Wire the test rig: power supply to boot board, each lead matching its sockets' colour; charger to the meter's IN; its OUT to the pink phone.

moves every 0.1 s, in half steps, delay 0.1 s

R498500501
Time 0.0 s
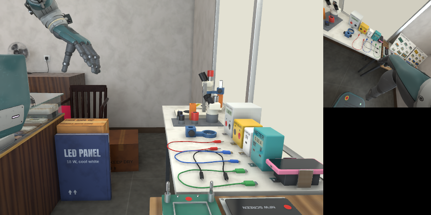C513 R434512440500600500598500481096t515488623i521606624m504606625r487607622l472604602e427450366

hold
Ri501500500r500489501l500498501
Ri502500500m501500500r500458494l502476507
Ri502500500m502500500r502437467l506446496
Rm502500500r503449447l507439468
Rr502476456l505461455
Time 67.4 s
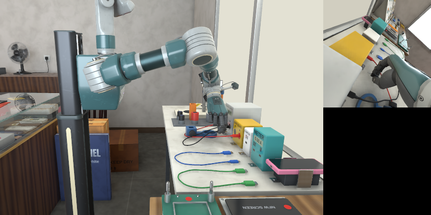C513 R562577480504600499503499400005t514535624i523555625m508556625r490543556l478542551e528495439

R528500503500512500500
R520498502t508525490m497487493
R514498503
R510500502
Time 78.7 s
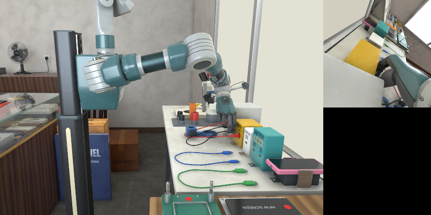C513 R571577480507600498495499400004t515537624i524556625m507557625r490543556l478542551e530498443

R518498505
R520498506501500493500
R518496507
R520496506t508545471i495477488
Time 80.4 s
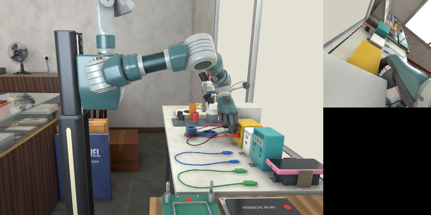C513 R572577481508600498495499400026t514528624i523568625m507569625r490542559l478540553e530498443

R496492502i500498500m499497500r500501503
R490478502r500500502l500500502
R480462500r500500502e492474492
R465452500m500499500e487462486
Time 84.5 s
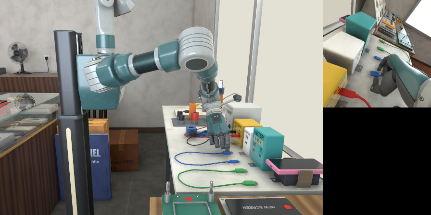C513 R559587451520598497493499400013t517527606i517566607m506543574r490540566l479539559e523496416

Ri500501500
hold
hold
R498498501500492500500
R497500499500484500500
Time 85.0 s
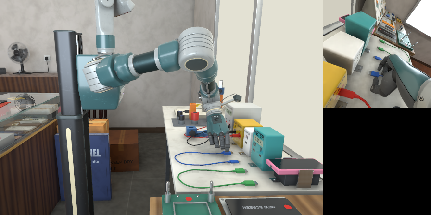C513 R559587451520598498495499400014t517526607i517568607m506544574r490540566l479539560e522496416

R498502496500478500500e491510474
R498502495500476500500e489516470
R498508495500480500500
R498510496500486500500
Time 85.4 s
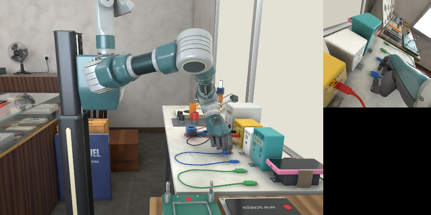C513 R559588450520598502510499401014t517526607i517568607m506544574r490540566l479539560e521498411

R498508501500492500500
hold
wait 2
R498500501
R498504501
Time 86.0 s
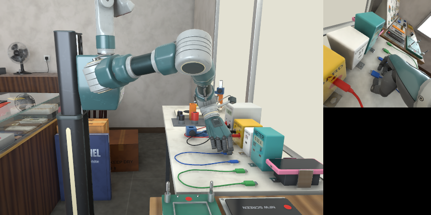C513 R559589450520598502514500401014t517526607i517568607m506544574r490540566l479539560e520499411

R498508501
R498510501
R498510501e502518495
R499510503e502520495
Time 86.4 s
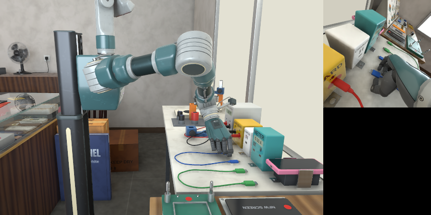C513 R559591450520598502514500401014t517526606i517568607m506544574r490540566l479539560e521500411

R498498501e500500500
hold
hold
hold
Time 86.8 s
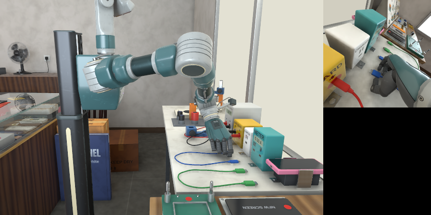C513 R559591450520598502514500401014t517526607i517568607m506544574r490540566l479539560e521500411

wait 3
Rt500503500i500498500
Rt500505500i500495500
hold
Ri500495500
Ri500495500
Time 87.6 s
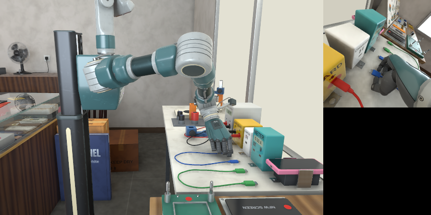C513 R559591450520598502514500401007t517531607i518563608m506543574r490540566l479539560e521500411

Rt500501500i500495500
Rt500502500i500498500
R499500503t501502498i501497498m500500499r500500499l500500499
Rt501506496i501494496m500500497r500500497l500500497
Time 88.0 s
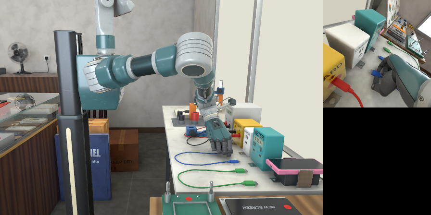C513 R559591450520598502514500401005t517531607i518561608m506543574r490540566l478539560e521500411

Rt501509495i502490495l501500497
R496498502i502491495m500500497r500500497
R492494506499500498500t501510496i502489495m500500497r500500497l501501498
R485490511499498498500m500500497l501500498
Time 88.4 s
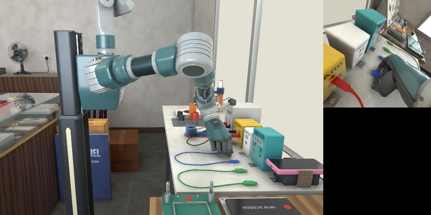C513 R558591450520598502514499401004t518532606i519560608m506544570r490540563l479540556e521500411

R476490519m500500497r500500497l500500498
R468494527500496500500m500500497r500500497l500500498
R468498527500494500500
R472502521m500500497r500501497l500501498
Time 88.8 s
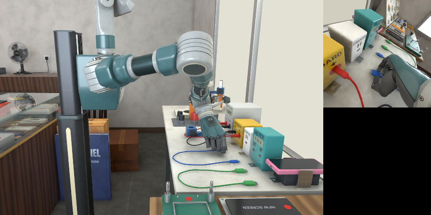C513 R553590454520598503517499401004t518532606i518560608m506544566r490540559l479540554e522499413

R477506517500498500500
R484506514500498500500
R491504508t500510495m500501498r500501499l500501498
Rt500508496i502491496m500501499l500501499
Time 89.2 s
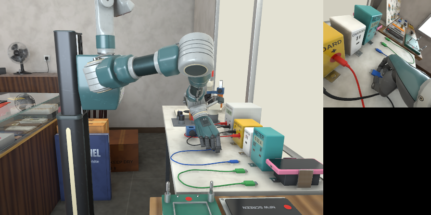C513 R550591457520598503518499402004t518532606i518560608m506544564r490541557l478541552e523500414

Rt500503499i500497499l501500500
Rt500499500i500501500m500499501r500499501l500499501
Rt500498500
Rt501497500i500502499
